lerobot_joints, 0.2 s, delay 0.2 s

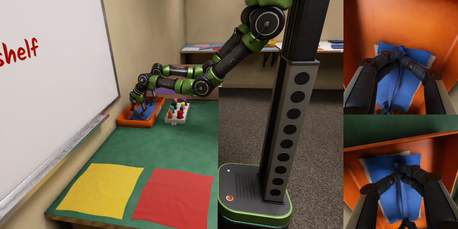R joints -11 33 66 -10 -60 -164, 722 -110 36, -1 0 -100, -100 5 1, 0, tips 0 -6 144, 12 7 146, -12 7 145. L joints -14 36 59 -14 -58 -159, 733 86 33, -1 0 -100, 100 7 -1, 0, tips 0 6 143, 12 -7 145, -12 -8 145. Torso joints 599. Base. Camera 263 1164 614, 21 -86 -46, -98 -21 -6
{"right_j1.pos": -11.4, "right_j2.pos": 33.0, "right_j3.pos": 65.7, "right_j4.pos": -10.4, "right_j5.pos": -60.2, "right_j6.pos": -163.6, "right_grip.pos": 0, "right_thumb_x.pos": 0.0, "right_thumb_y.pos": -5.7, "right_thumb_z.pos": 143.7, "right_index_x.pos": 11.5, "right_index_y.pos": 7.2, "right_index_z.pos": 145.9, "right_middle_x.pos": -11.5, "right_middle_y.pos": 7.2, "right_middle_z.pos": 145.0, "left_j1.pos": -13.6, "left_j2.pos": 36.4, "left_j3.pos": 59.4, "left_j4.pos": -13.5, "left_j5.pos": -58.1, "left_j6.pos": -159.1, "left_grip.pos": 0, "left_thumb_x.pos": 0.0, "left_thumb_y.pos": 6.0, "left_thumb_z.pos": 143.2, "left_index_x.pos": 11.5, "left_index_y.pos": -7.4, "left_index_z.pos": 145.1, "left_middle_x.pos": -11.5, "left_middle_y.pos": -8.0, "left_middle_z.pos": 145.2, "t1.pos": 599.2, "forward.pos": 0.0, "left.pos": 0.0, "turn_left.pos": 0.0}

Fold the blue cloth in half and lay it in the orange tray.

{"right_j1.pos": -11.4, "right_j2.pos": 33.0, "right_j3.pos": 65.1, "right_j4.pos": -10.5, "right_j5.pos": -59.6, "right_j6.pos": -163.5, "right_grip.pos": 0, "right_thumb_x.pos": 0.0, "right_thumb_y.pos": -2.7, "right_thumb_z.pos": 142.5, "right_index_x.pos": 11.5, "right_index_y.pos": 3.5, "right_index_z.pos": 144.5, "right_middle_x.pos": -11.5, "right_middle_y.pos": 6.3, "right_middle_z.pos": 144.9, "left_j1.pos": -13.6, "left_j2.pos": 36.5, "left_j3.pos": 58.6, "left_j4.pos": -13.7, "left_j5.pos": -57.3, "left_j6.pos": -158.9, "left_grip.pos": 0, "left_thumb_x.pos": 0.0, "left_thumb_y.pos": 5.0, "left_thumb_z.pos": 143.2, "left_index_x.pos": 11.5, "left_index_y.pos": -5.6, "left_index_z.pos": 144.4, "left_middle_x.pos": -11.5, "left_middle_y.pos": -6.9, "left_middle_z.pos": 144.8, "t1.pos": 599.2, "forward.pos": 0.0, "left.pos": -0.1, "turn_left.pos": 0.0}
